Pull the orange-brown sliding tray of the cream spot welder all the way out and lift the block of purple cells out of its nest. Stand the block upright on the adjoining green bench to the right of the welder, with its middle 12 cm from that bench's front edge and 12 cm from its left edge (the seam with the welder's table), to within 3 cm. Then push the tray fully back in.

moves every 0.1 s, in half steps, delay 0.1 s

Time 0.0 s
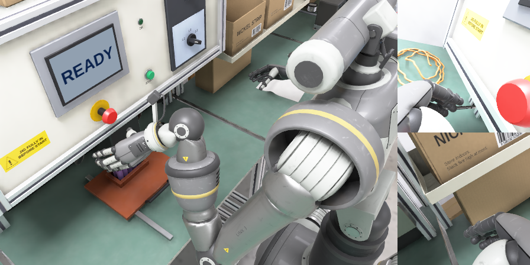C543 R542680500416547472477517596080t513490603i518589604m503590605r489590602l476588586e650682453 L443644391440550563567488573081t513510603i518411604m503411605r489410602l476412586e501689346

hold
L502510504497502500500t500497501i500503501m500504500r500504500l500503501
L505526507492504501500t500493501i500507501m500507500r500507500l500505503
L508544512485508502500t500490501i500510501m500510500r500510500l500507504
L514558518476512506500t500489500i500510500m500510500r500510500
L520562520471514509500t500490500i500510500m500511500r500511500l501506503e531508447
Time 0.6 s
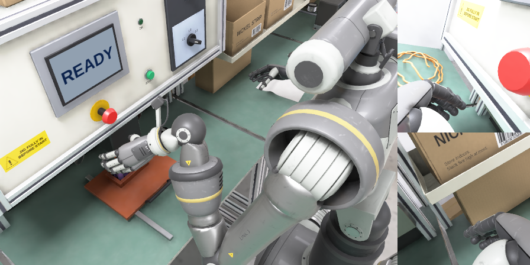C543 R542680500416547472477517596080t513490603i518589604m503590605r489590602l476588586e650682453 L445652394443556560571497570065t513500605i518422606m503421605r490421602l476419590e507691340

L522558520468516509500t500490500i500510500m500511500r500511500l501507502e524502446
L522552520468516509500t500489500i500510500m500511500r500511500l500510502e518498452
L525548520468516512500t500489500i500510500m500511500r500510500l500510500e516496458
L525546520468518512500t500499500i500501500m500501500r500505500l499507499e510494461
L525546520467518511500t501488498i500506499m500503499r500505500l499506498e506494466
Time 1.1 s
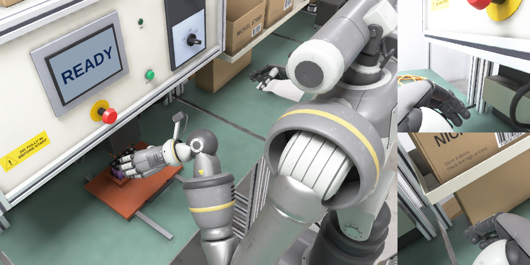C543 R542680500416547472477517596080t513490603i518589604m503590605r489590602l476588586e650682453 L452667399445567550580524556037t513486605i518436606m503436605r490437602l477435592e512691328

L527542518467518511500t500500499i500503500m500502500r500502500l500495499e504492471
L529540518468518512500t500498500i500504500m500505500r500503500l500497500e503492476
L528540520469518510500t500495500i500503500m500501500l500501500e500492479
L528540520469518510500t502478494i500511497m500504498r500501500l500506500
L528536517468518512500t499500500i500501500m500501500l500502500
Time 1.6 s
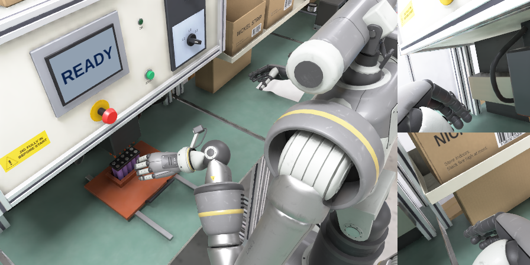C543 R542680500416547472477517596080t513490603i518589604m503590605r489590602l476588586e650682453 L459678403445575538583546532020t514474603i518444605m503440604r490440602l477436592e512689322

L528536517468518512500i500497501l500502500
L527536518468518512500t499511503
L527534518468518512500
L527534518468518512500e491494495
L527534518469518510500
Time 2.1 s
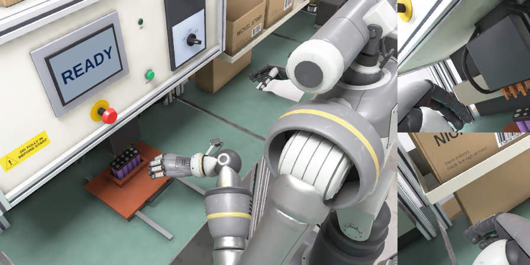C543 R542680500416547472477517596080t513490603i518589604m503590605r489590602l476588586e650682453 L467688408441577524580560502028t513481605i518441606m503440605r490440602l477438592e512688320

L525536517469518510500
L522536517468520512500
L519538517468520512500
L517538517468518512500
L511538515469516510500
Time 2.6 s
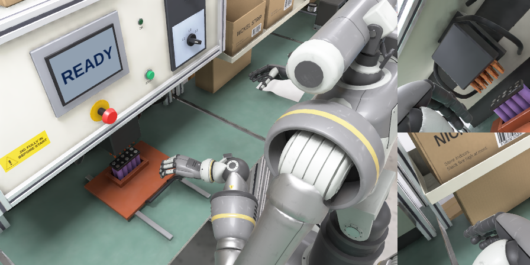C543 R542680500416547472477517596080t513490603i518589604m503590605r489590602l476588586e650682453 L472698412436576512571564470028t513481605i518441606m503440605r490440602l477438592e511687320

L502538513472516510500e483494501
L496530507478514507500
L492520503485510505500
L493510502492506503500
hold
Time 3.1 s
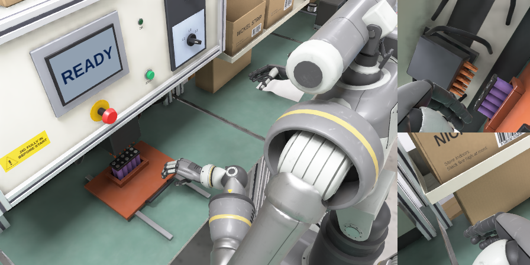C543 R542680500416547472477517596080t513490603i518589604m503590605r489590602l476588586e650682453 L471704413432573505562562452028t513481605i518441606m503440605r490440602l477438592e507686320

hold
L500504500
L492518501
L480536501
L467552501
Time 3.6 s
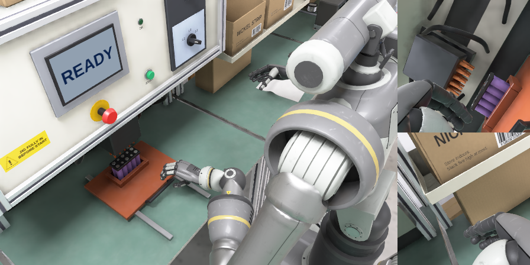C543 R542680500416547472477517596080t513490603i518589604m503590605r489590602l476588586e650682453 L469708414432573505562562451028t513481605i518441606m503440605r490440602l477438592e507686320

L462560501t500497500i500503500m500501500r500502500l500502500
L467550501t500494500i500506500m500505500r500505500l500505500
L476534500t500494500i500506500r500505500l500505500e490496505
L486516501t500495500i500506500m500505500r500505500l500505500e490494502
Lt500495500i500506500m500505500r500505500l500505500e496496499
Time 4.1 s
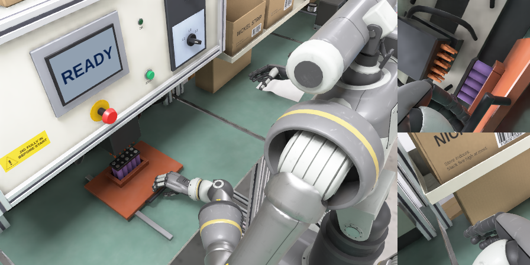C543 R542680500416547472477516596080t513490603i518589604m503590605r489590602l476588586e650682453 L462719414432573505562562451016t513475605i518447606m503445605r490445602l476444592e506686321

Lt500495500i500506500m500505500r500505500l500505500
Lt500495500i500507500m500505500r500505500l500505500
Lt500495500i500507500m500505500r500505500l501505500
Lt500495500m500505500r500501500l501505500
L501502499t500495500i500503499m500505500l500505500
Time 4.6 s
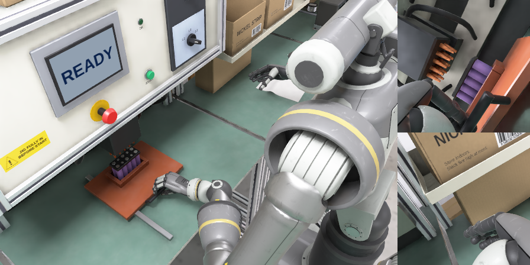C543 R542680500416547472477517596080t513490603i518589604m503590605r489590602l476588586e650682453 L462719414432573506562562451003t513469605i518454607m503452606r489451603l477452592e506686321

L511502491499500499500t500491497i499508497m500502499r500502499l500507500
L522502482t502476489i498517493m500504497r500504498l500506500
L538502469497502497500t505465478i497525488m501509494r501506498
L551500460498502496500t505464476i497526486m501510494
L561500452497500495500i496523487
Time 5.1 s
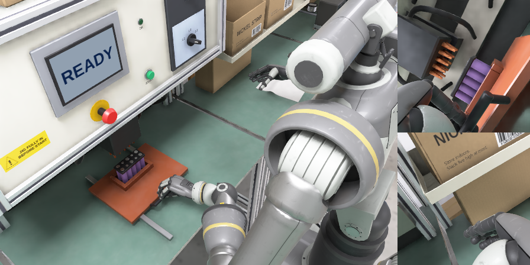C543 R542680500416547472477517596080t513490603i518589604m503590605r489590602l476588586e650682453 L468719408433575505563560450000t513465604i518458605m504455604r490452602l477459592e509685316

L568498448496500496500i497521488m500507496r500506498e521488455
L575496443496500496500t505467478r500507497e521484452
L575496443496500496500e524482455
L568496448497498495500e526482459
L561496452498498496500e523484465
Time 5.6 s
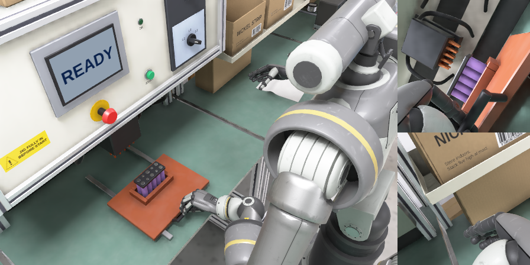C543 R542680500416547472477516596080t513490603i518589604m503590605r489590602l476588586e650682453 L486720394437577502565555448000t513465603i518458605m505456604r489452602l477459592e515680304

L550496462497500497500
L539496471497500497500
L526496480
L518496486
L511496494
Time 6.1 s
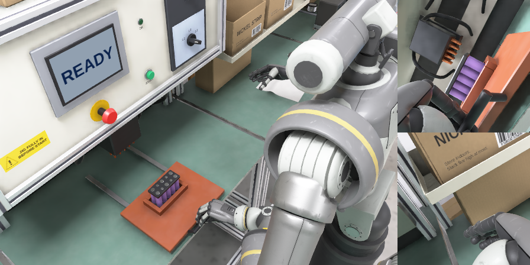C543 R542680500416547472477517596080t513490603i518589604m503590605r489590602l476588586e650682453 L495720387438578502566553447000t513464603i518458605m505455604r489451602l477459592e518678299

Lt505467479r502508497
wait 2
L505496497t503475486i498518492m499506497r500507497
L503496500t501491497i499506498m500502499r500502499
Lt500501500i500501500m501500500r500499500
L503494500i501500500m500499500l500499500
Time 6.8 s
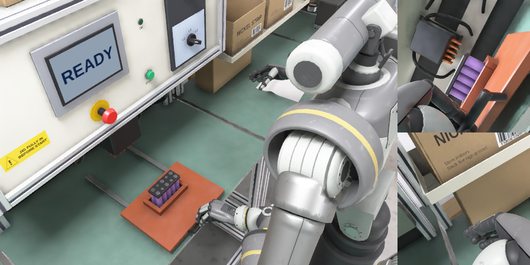C543 R542680500416547472477517596080t513490603i518589604m503590605r489590602l476588586e650682453 L495720388438578501566553447000t514466604i518456606m504454605r490451602l477459592e518678299

L507482501t500499499i500500499m500499500r500499500l500498500
L510466504497500497500t500499499i500501499m500499499r500499500l500498500
L505444518490498496500t499498498i500498498m501498499r500497500l500496500
L494428537483496498500t499499498i500491498m500493500r500494500l500493500e493528542
L475432561474496496500t499506500i500487499m499490501r500491500l500486500e485548577
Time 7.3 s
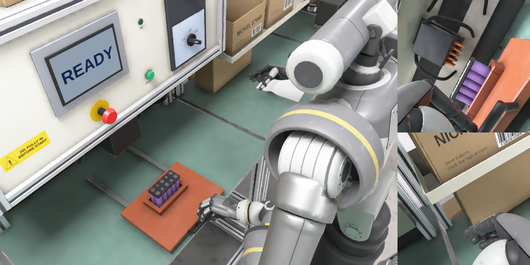C543 R542680500416547472477516596080t513490603i518589604m503590605r489590602l476588586e650682453 L496711390439579497568550446004t513470604i518455606m505451604r490448603l477456592e518681303

L459442576470496492500t499512501i500486500m499488501r500491500l500484500e481558609
L448458585468496493500t500513501i499488501m499488501r500490500e475556628
L441470587468496493500t500513500i499489500m499488500r500489500l500489500e468538632
L435486576471498493500t500512500i500490500m499489500r500489500l501489500e464520615
L436498561476498494500t500512500i500490500m500489500r500489499l501489500e466504587
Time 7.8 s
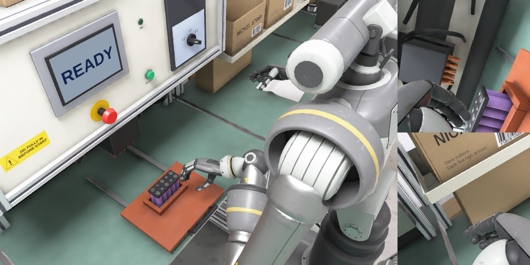C543 R542680500416547472478517596080t513490603i518589604m503590605r489590602l476588586e650682453 L484698410444578473572530438040t513486604i517434605m504432606r490432603l477435592e511692334

L447510539481498497500t500509500i500492500r500492499l501492500
L463510523490498499500r500496500
L482506508m500500499r499500500l499497499
Lm500501500r500501500l499497499
hold
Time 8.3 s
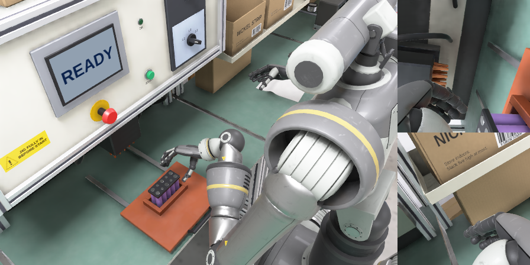C543 R542680500416547472478517596080t513490603i518589604m503590605r489590602l476588586e650682453 L474700417446576463574521436060t512497604i518425605m504424605r489423602l477426592e507692342

Lr500501500
L499502499
L491512495
L482524487
L473536482
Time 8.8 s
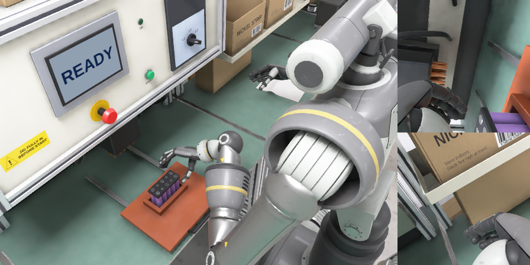C543 R542680500416547472477517596080t513490603i518589604m503590605r489590602l476588586e650682453 L472703416446576463574521436060t512497604i518425605m504425606r489424602l477424591e507691340

L470542479t500497500i500502500m500502500r500502500l500502500
L473536482t500494500i500506500m500505500r500505500l500505500
L482526487500502500500t500491500i500509500m500508500r500508500l500508500
L491514492t500489500i500510500m500510500r500510500l499508499
L497504497t500489500i500510500m500511499r500511500
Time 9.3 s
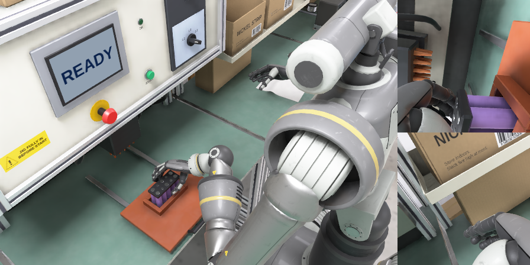C543 R542680500416547472477517596080t513490603i518589604m503590605r489590602l476588586e650682453 L466711412446576463573521435042t513488604i518434605m504433606r489432602l477434593e507690333

Lt500493500i500511500m500511499r500502500l500506499
Lt501493499i500503499m500501499l500502500
Lt502475494i500508497m500504498r501503499l500501500
Lt504461487i499516495m500508497r501505499
Lt504460485i499520495m500511497
Lt505460484i499522494m500514496r500506499l500501500
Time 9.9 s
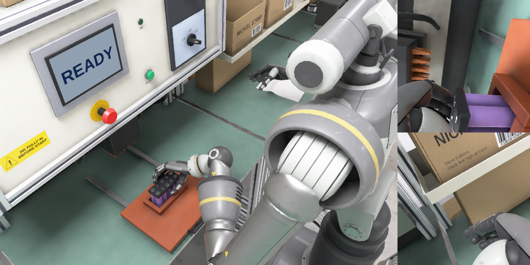C543 R542680500416547472477517596080t513490603i518589604m503590605r489590602l476588586e650682453 L466711412446576463573520435037t512486604i517437605m503435605r490433602l477438592e507690333

Lt505460484l500503500
hold
L499500501
hold
L499498501
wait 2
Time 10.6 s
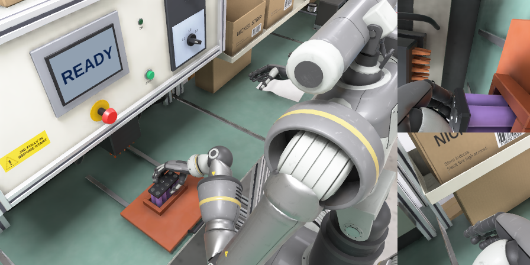C543 R542680500416547472477517596080t513490603i518589604m503590605r489590602l476588586e650682453 L466710412446576463573520435037t513486604i517437605m503436605r489434602l477441592e507690334

hold
R505496510501504501500 L500486500
R513492522501508501500 L501468501e488494505
R524484540502514504500 L503446505
R534480552503518505500 L511434515500504500500
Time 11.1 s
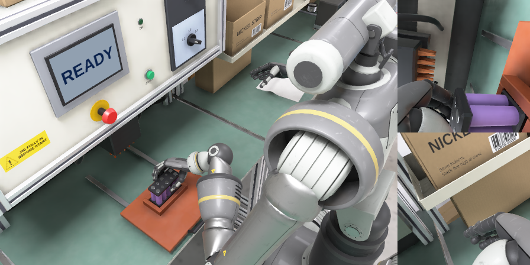C543 R544678505414546478483515597080t513490603i518589604m503590605r489590602l476588586e650682453 L466705412446576463573520435036t514486605i517437605m503436605r489435602l477441592e505689335

R546476562505522507500 L535444542500512500500
R554474569505526510500 L559464566500520500500t500460483m501512497r500504500
R562474569505528510500 L573484578500528500500e509510553
R565474563503528508500 L571492579501534501500e506506545
R564478554505526507500 L571496579501538501500t499460483r501505499e508506542
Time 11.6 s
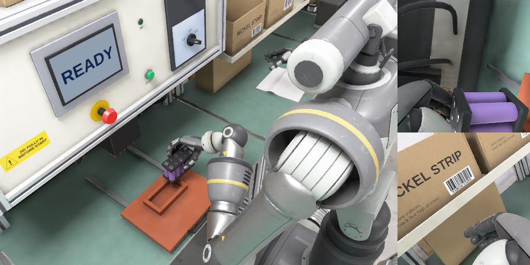C543 R559671522408540500505511599080t513490603i518589604m503590605r489590602l476588586e652682449 L480697429440576475558521421036t515485604i517437605m504436605r489435602l477441592e506691347

R558484546503522505500 L573498578500538500500e510506543
R546488533502516504500 L571498579500538500500e508504545
R531490519502512504500 L571498579500538500500e508502545
R515496510 L570498578500538500500e507500546
L571500576500538500500e507498546
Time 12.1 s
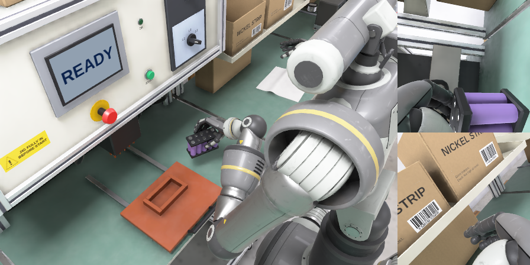C543 R569668531408536513518509598080t513490603i518589604m503590605r489590602l476588586e653682446 L499697451435576498527521406036t515485604i517437605m504436606r489435602l477441592e508692359

L570500578501538499500t499460483e506496548
L570500578501538499500e506494548
L570500578500538500500e506490551
L570502578500540500500e505488552
L570502578500540500500e505486552
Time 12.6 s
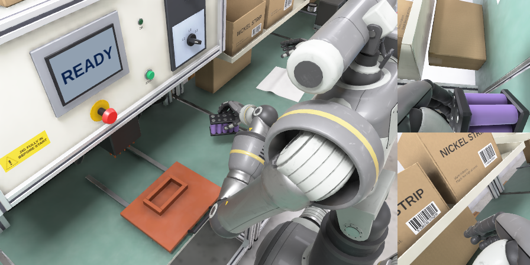C543 R569668531408536513518509598080t513490603i518589604m503590605r489590602l476588586e653682447 L518698472438576520493520402036t513485604i517437605m504436606r489435602l477441592e510690373

L568504577501538499500e506484553
L570506578501538499500t499460483e506480556
L569508579500538500500e508476558
L569510579500538500500e495464565
L568514577501538499500e477444574
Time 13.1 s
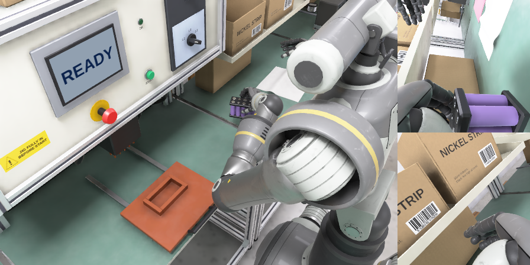C543 R569668531408536513518509598080t513490603i518589604m503590605r489590602l476588586e653682447 L537700494449576540460520411036t512485604i517437605m504436606r489434602l477441592e511684389

L567522575500538497500e474428581
L563528574499538499500e492430578
R501500499 L555538568500532500500e519454563
L546546554501524499500
L529542534500514497500
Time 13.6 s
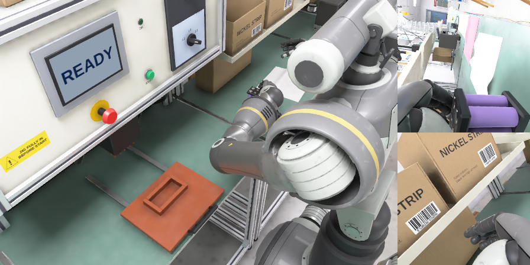C543 R569668531408536513518509598080t513490603i518589604m503590605r489590602l476588586e653682446 L553710513463576554435520427036t511485604i517437605m504436606r489434602l477441592e513670406

L515532516500508497500
L506518505
L503506500500500500500
hold
hold
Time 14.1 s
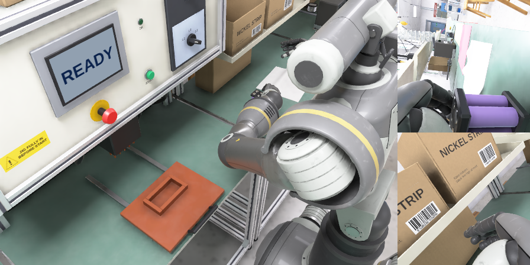C543 R569668531408536513518509598080t513490603i518589604m503590605r489590602l476588586e653682446 L555714515465576555433521429036t511485604i517437605m504436606r489434602l477441592e517671408

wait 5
L501506499499500501500
L501512499496500504500
L501514499t502460484i501522494m500513496r500506499
L500512500t501469490i500517496m500510497r500504499
L500510500t500489498i500506499m500504499r500502500
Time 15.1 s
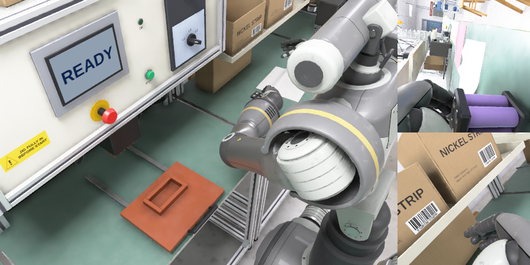C543 R569668531408536513518509598080t513490603i518589604m503590605r489590602l476588586e653682446 L555717515464577553433518428036t512486604i518437605m504436606r489434602l477441592e518671408

L501504501t500501500i499500500m501500500r501500500
L500506500i499499500m500499500r500499500l500499500
Lt500499500i499499500l500498500
Lt500499500i500499500m500499500r500498500
Lt501501500i500497500m500497500r500497500l500496500
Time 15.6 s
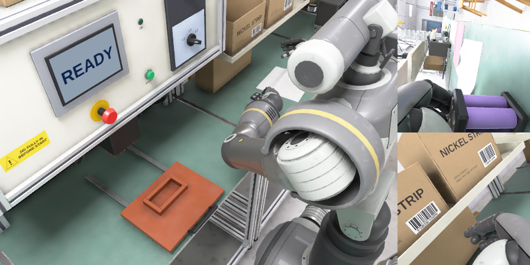C543 R569668531408536513518509598080t513490603i518589604m503590605r489590602l476588586e653682446 L555718515464576553433518428041t511489604i517435605m504434606r489432602l477440592e519671408

Lt501505499i500492500m500494500r500494500l500492500
Lt502509499i501490500m500492499r500491500l500487500
Lt501508500i501490500m500490500r500490500l500487499
Lm500494500
L500498500i500498500m500498500r500497500
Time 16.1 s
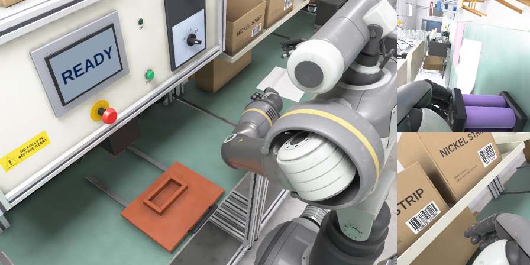C543 R569668531408536513518509598080t513490603i518589604m503590605r489590602l476588586e653682446 L555719515464576553433518428062t513498604i517423605m504423606r489420602l476424591e519671408

L504484496t500500501i500501500r500501500
L508466488t500499500i500502500m500502500r500502500
L508448473501498501500t500499500m500501500r500503500
L506434454503494500500
L493442432504488496500r500502500
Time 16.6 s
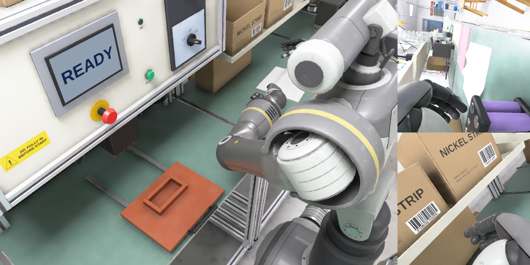C543 R569668531408536513518509598080t513490603i518589604m503590605r489590602l476588586e653682446 L556708509463576554434519427060t513497604i517424605m504424605r490422602l476423591e513672405

L476464412507478493500t500499500i500501500r500501500l500502501
L462486402509472490500t500496500i500504500m500504500r500504500l500507501
L455496404512468489500t500492500i500508500m500508500r500507500l500510501
L452502404512466489500t500490500i500510500m500510500r500509500l500511500
L452506404512464489500t500489500i500510500m500511500r500510500l500510500e502546395
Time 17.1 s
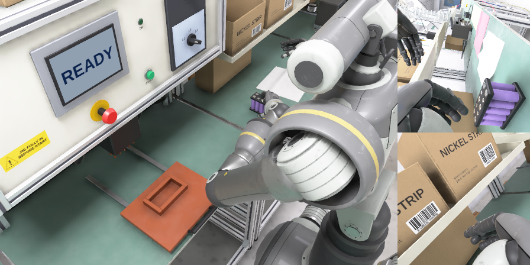C543 R569668531408536513517509598080t513490603i518589604m503590605r489590602l476588586e653682446 L547703485457575550456531416045t513490604i517432605m504431606r490430602l477434592e508686381

L452506404512464489500t500489500i500510500m500511500r500511500l500510500e504538396
L453506402512466489500t500490500i500511500m500511500r500511500l500510500e511532395
L456506402512466489500t500490500i500511500m500511500r500511500l500505500e515526393
L460506400512466489500t500490500i500505500m500506500r500511500l501505500e519518394
L463508400512466489500t500497500i500505500m500506500r500505500l501504500e522512397
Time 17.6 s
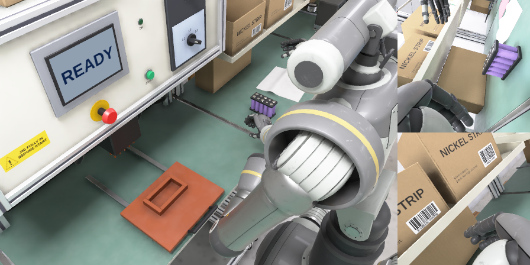C543 R569668531408536513517509598080t513490603i518589604m503590605r489590602l476588586e653682446 L534705458450575544488544411014t513474605i517447605m504448606r489447602l477446592e510693352

L466508400512466489500t500496500i500504500r500504500e524504398
L467508399512464489500t500494498i500504499m500503499e524498401
L468508397512464489500t500499500i500501500r500501500e522490402
L471510397512466489500t500501500m500499500l500499500e520482405
L471510397512466489500t500501500i500500501m500499500l500500499e517476408
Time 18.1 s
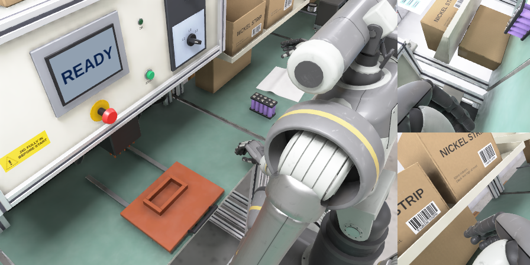C543 R569668531408536513518509598080t513490603i518589604m503590605r489590602l476588586e653682446 L525707430446576536521553418006t513470604i517451605m504452605r489451602l477449592e516692326

L470512398512466489500i500501500e515470414
L471514400512466489500t500499500e512466420
L471518400512466489500e508462427
L470522398512466489500e504458432
L467526401511468491500e499454438
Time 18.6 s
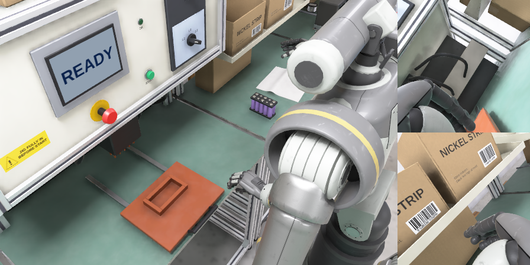C543 R569668531408536513518509598080t513490603i518589604m503590605r489590602l476588586e653682446 L517711403444578527550558435006t513470604i517452605m504451605r489451602l477449591e518682304

L465530404511470491500e492452445
L464534417508476494500e487456457
L464536436504486496500e483462468
L462532464501492499500e478476486
L460522491e482490500
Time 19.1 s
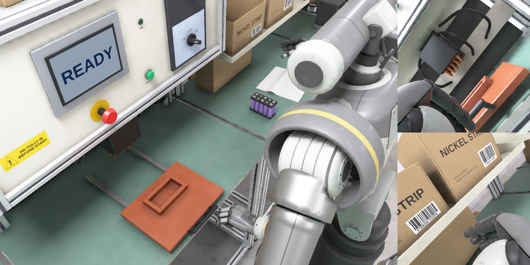C543 R569668531408536513518509598080t513490603i518589604m503590605r489590602l476588586e653682446 L508719383444580522563559449006t513470604i517452605m504451605r489451602l477449591e514671294

L464512511
L470504519500500500500
L469500526
L465500528501500501500
L453502538
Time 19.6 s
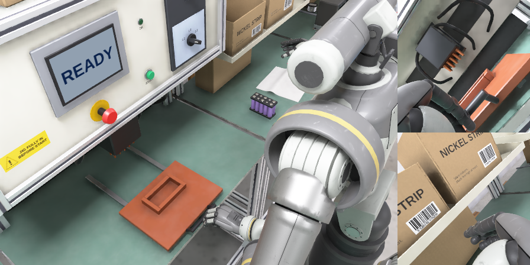C543 R569668531408536513518509598080t513490603i518589604m503590605r489590602l476588586e653682446 L499721388443579523563559450005t513470604i517452605m504453604r489451602l477449591e511672297

L438502549501500501500m500498502
L427502558503500503500m500497502e471516539
L423502563503500503500e469516544
L420502563503502503500e471516544
L424500561503502503500m499497502e474516544
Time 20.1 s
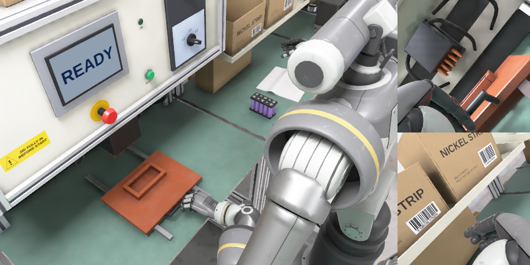C543 R569668531408536513518509598080t513490603i518589604m503590605r489590602l476588586e653682446 L480721403441577525561562452005t513470604i517452605m504453605r489451602l477449591e505676307

L435500552502500504500m499496502e478514540
L446500543
L461500529m500496501
L473500519
L486502509m500498500
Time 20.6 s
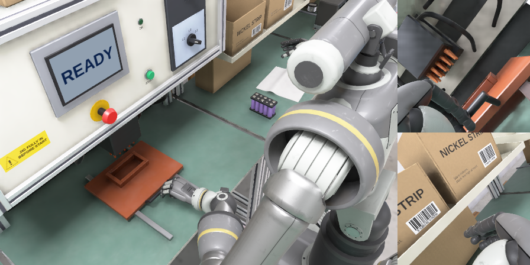C543 R570668531408536513518509598080t513490603i518589604m503590605r489590602l476588586e653682446 L468720413439576525560564452003t513470604i517453605m503455604r489451602l477449591e501679314

hold
L492506506i500497500m500492503
Li501495501m500490504
Lm500489505
L501502499i501494502m501488505
L514496491t500501500i501492502m501486505r500499500l500499501
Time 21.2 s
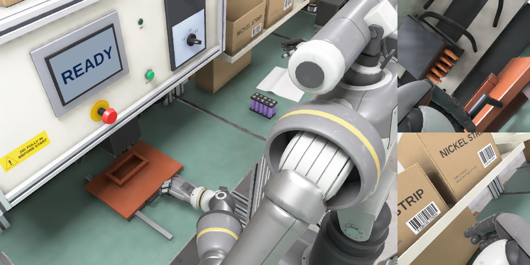C543 R569668531408536513518509598080t513490603i518589604m503590605r489590602l476588586e653682446 L468720412439575525560564452003t513470604i518453605m503454604r490451602l477449591e501679314

L530482478499500499500t500505500i500489501m501483503r500495500l500495501
L543466466496500499500t500508500i500491500m501484501r500492500l500492500
L551450460494498498500t500510501i499492500m499493499r500491500l500490500e501474463
L551440460t500511500i500493499m499497498r500490500l500490500e498472466
L546440463497498497500t500512500i500492500m499497499r500490500l500489500
